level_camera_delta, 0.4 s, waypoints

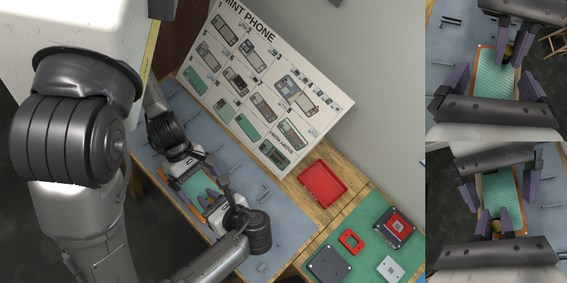R 100 996 264, -53 64 56, 73 0 68, 18. L 80 1005 302, 50 68 -53, -73 0 -68, 94. Base. Camera 1054, 10 92 39, 99 -11 0

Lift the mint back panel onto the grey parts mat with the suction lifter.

R513493522500500500482 L474470535497500497500
